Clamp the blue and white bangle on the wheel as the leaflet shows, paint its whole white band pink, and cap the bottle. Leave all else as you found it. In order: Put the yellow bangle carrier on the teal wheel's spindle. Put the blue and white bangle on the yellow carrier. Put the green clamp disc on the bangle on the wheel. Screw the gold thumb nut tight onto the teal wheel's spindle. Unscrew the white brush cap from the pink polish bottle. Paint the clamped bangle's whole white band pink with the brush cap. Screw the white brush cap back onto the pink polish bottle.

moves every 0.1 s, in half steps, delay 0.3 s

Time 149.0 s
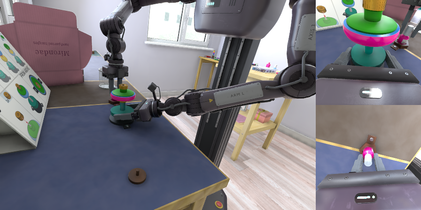C524 R459570431500600500561500580030e464463495 L473575393407531520521500598089e601517357

R501498502500400500500
R500498500500418500500
R503500500498440501500
R503498500498466501500
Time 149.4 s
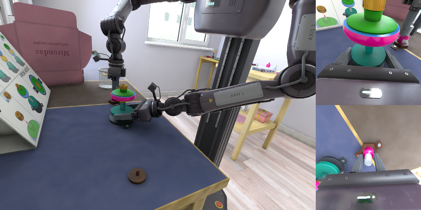C524 R459570431500600499487501599030e463461494 L473575393407531520521500598089e601517357

R503498500
hold
R503498500500500500484
hold
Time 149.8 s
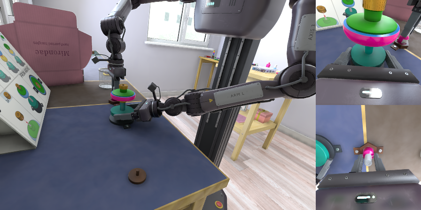C524 R458570431500600499450501587030e462460494 L473575393407531520521500598089e601517357

hold
hold
hold
R503500500500500500493
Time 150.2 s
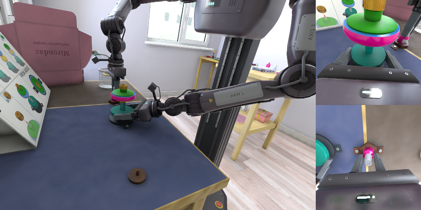C524 R459570431500600499450501587030e462460494 L473575393407531520521500598089e601517357

hold
hold
R503500500500522500500
R503500500500548500500
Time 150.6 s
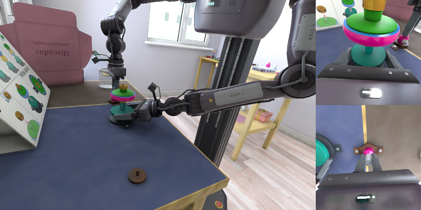C524 R459570431500600499450501587018e462460494 L473575393407531520521500598089e601517357

R503500500500570500500
R503500500502588499500
R503500500502594499500e500508497
R503500500500596500500
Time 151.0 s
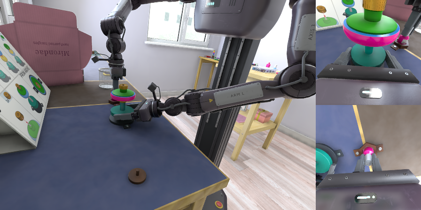C524 R459570431500600499473501596018e463460494 L473575393407531520521500598089e601517357

R503500500500596500500
R503500500502594499500
R503500500502594499500
R503500500500596500500e502508499
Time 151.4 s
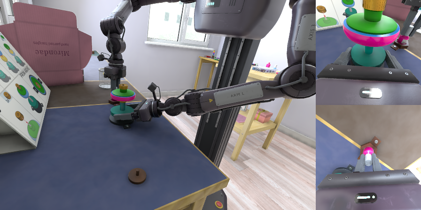C524 R459570431500600499544501590018e463462495 L473575393407531520521500598089e601518357

R503500500500596500500
R503500500500596500500
R503500500500594500500
R503500500500594497500e500506497
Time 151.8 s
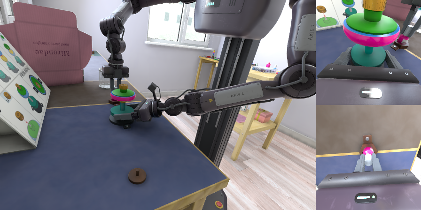C524 R458571431500600500593500538018e464465496 L473575393407531520521500598089e601518357

R503500500500596497500
R503500500500594500500
R503500500500578500500
R503500500500562500500
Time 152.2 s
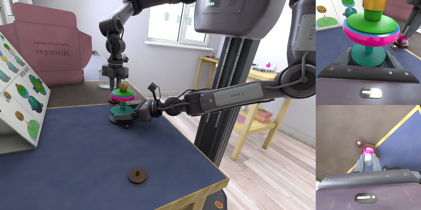C524 R458571431501600500597499476018e465466496 L473575393407531520521500598089e601518357

R503500500500536500500
hold
R503500500500506500504
hold
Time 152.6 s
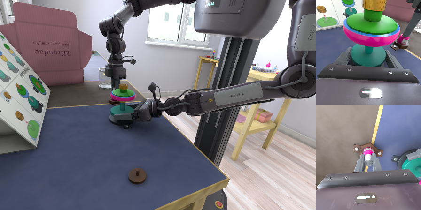C524 R459571431500600500566500425019e466468497 L473575393407531520521500598089e601518357

hold
hold
hold
hold
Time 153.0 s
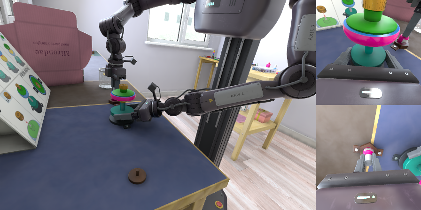C524 R459571431500600500565500424018e466468497 L473575393407531520521500598089e601518357

hold
R503500500499504498517 L501498502500500500517
hold
R502498499500502500500
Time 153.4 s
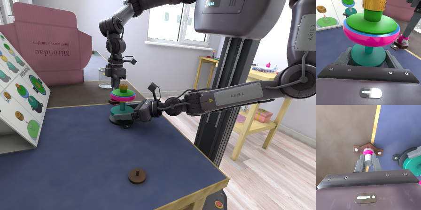C524 R459571431500600500565500424018e466468497 L473575393407531520521500598089e601518357

hold
hold
hold
R503494500 L508498497
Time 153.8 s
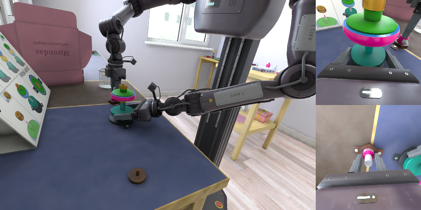C524 R459571431501600500564499423035e466468497 L473574393407531520521500598100e601518357

R503488500 L514496495
R503476500 L521494495
R503464500 L531488495
R506452501500500503500 L543486491
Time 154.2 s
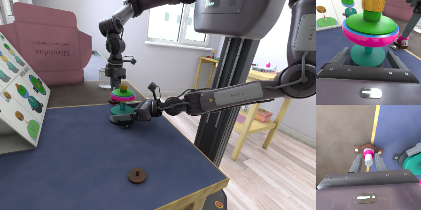C524 R458570431501600500564499423035e466468497 L473574393407531520521500598106e601518357

R512442503496500508500 L552482490
R520436507493500515500 L553478488
R527436513490500520500 L549472489
R531440515488500524500 L543470491
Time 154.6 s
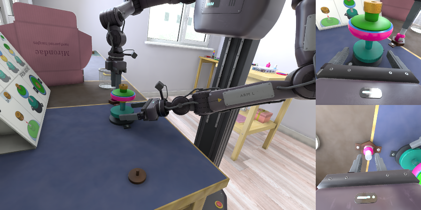C524 R459562431499600499564500423035e466465500 L480572391407532520521500598106e608516354

R531446515488500524500 L532470494
R525458511490500520500 L521476495
R519472509492500513500 L512482496
R511486505496500508500 L506488498
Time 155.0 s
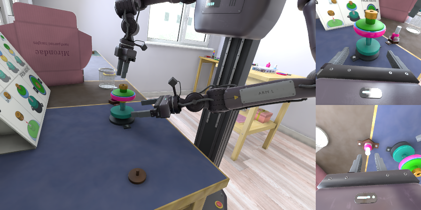C524 R465548434483598491564503423035e470459510 L490566389407531520521500598106e618513349

hold
hold
hold
R503498500
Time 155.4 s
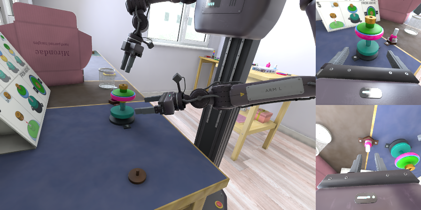C524 R468543436474596486563505423035e474455516 L492563388407531520521500598106e621511347

hold
hold
hold
hold
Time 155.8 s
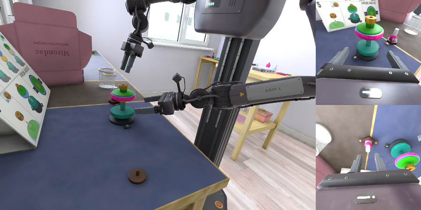C524 R468543436475596486563505423035e474455516 L492563388407531520521500598106e621511347

hold
hold
hold
hold
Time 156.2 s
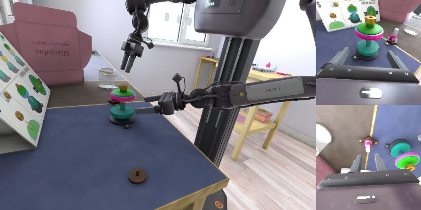C524 R468543436475596486563505423035e474455516 L492563388407531520521500598106e621511347

hold
hold
hold
hold
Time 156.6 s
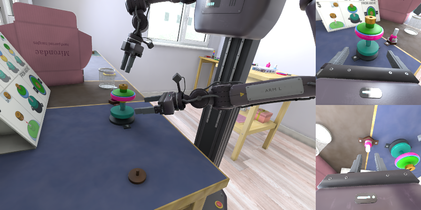C524 R468543436475596486563505423035e474455516 L492563388407531520521500598106e621511347

hold
hold
hold
hold
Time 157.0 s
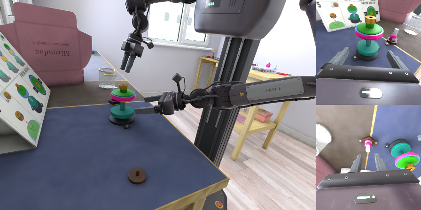C524 R468543436475596486563505423035e474455516 L492563388407531520521500598106e621511347

done
